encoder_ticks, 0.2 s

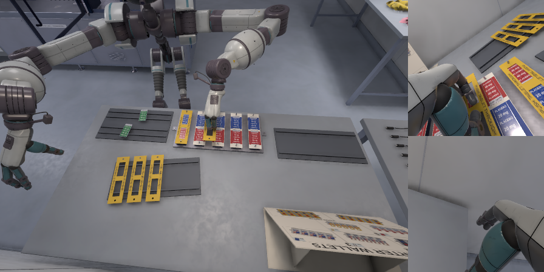R joints 131 45 -79 78 -122 87 -120, 948 -356 160, 0 0 -100, 86 -51 0, 119, tips 21 -14 152, 30 130 154, 6 130 154. L joints 149 66 -112 120 67 -58 52, 732 271 55, 4 -1 -100, -99 16 -4, 3, tips 24 -40 134, 27 -73 135, 9 -54 87. Torso joints 276. Base. Camera 1284 214 761, -57 2 -82, 8 100 -3
3540,2556,1148,2934,656,3040,688,119,21,-14,152,30,130,154,6,130,154,3743,2800,778,3410,2815,1392,2644,3,24,-40,134,27,-73,135,9,-54,87,276,0,0,2048

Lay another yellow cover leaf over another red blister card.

3537,2556,1147,2933,656,3037,688,119,21,-14,152,30,130,154,6,130,155,3745,2779,771,3406,2828,1386,2649,1,24,-42,133,27,-71,135,9,-54,87,278,0,0,2048
